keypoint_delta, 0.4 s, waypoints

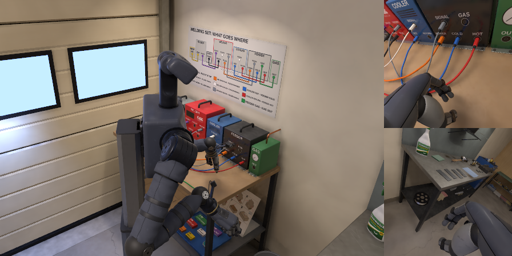R 185 954 978, 14 98 13, 92 -9 -38, 23, tips 15 28 124, 24 66 126, 6 66 125, -10 41 66, -22 39 60. L 177 1035 1559, 18 96 -22, -5 -22 -97, 23, tips 15 -28 124, 24 -66 125, 7 -65 125, -10 -40 66, -21 -40 59. Base. Camera 1938, 1 44 90, 100 -3 0

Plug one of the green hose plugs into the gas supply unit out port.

R500500500496500502504500498t500500500i500500500m500500500r500500499l500500500 L450498440471508508510499508t500500500i500499500m500500500r500500500l500500500
